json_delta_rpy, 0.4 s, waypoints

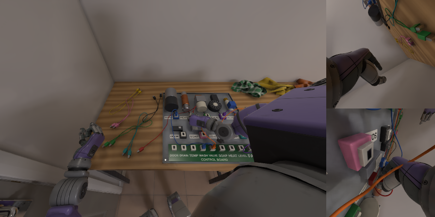R 362 -380 879, 78 -46 -44, 47 88 -8, 2, tips 16 36 124, 17 61 126, 6 45 63, -10 43 56. L 457 138 999, 98 21 4, -21 98 -5, 12, tips 15 -27 124, 15 -66 125, 6 -43 74, -10 -40 66. Base. Head -28 50. Camera 98 -36 1409, 57 -30 -76, -47 -88 0

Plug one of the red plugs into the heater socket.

{"right": {"position": {"x": 0.1, "y": -1.0, "z": -0.5}, "rotation": {"roll": -0.1, "pitch": 0.1, "yaw": 0.0}, "grip": 0.07, "thumb": {"thumb_x": -1.0, "thumb_y": -2.0, "thumb_z": 0.0}, "index": {"index_x": -1.7, "index_y": 3.1, "index_z": 0.2}, "middle": {"middle_x": 0.0, "middle_y": 0.1, "middle_z": 0.0}, "ring": {"ring_x": 0.0, "ring_y": 0.0, "ring_z": -0.1}}, "left": {"position": {"x": 0.0, "y": -0.1, "z": 0.2}, "thumb": {"thumb_x": 0.0, "thumb_y": 0.1, "thumb_z": 0.0}, "index": {"index_x": -0.1, "index_y": 0.4, "index_z": 0.6}, "middle": {"middle_x": -0.1, "middle_y": -0.1, "middle_z": 0.1}, "ring": {"ring_x": 0.0, "ring_y": 0.0, "ring_z": 0.1}}, "base": {"forward": 0.0, "left": 0.1, "turn_left": 0.0}}
